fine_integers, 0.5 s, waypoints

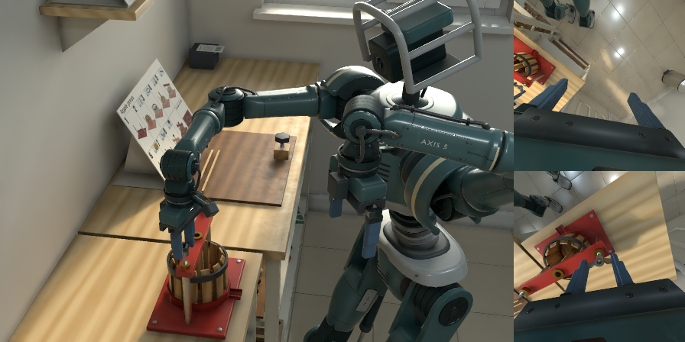R 539 -36 236, 0 3 -100, 71 71 2, 41. L 334 319 479, 0 0 -100, 0 100 0, 110. Base. Camera 819 1122 1158, -31 -80 -52, -93 36 1
53880,-3648,23576,-11992,-28925,-465,4084,33382,31873,47938,-13,31412,1,11000,0,0,0

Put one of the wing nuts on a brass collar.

53880,-3645,22284,-11996,-28928,-467,3088,33385,31874,47936,-13,31413,2,11000,-10,-11,1
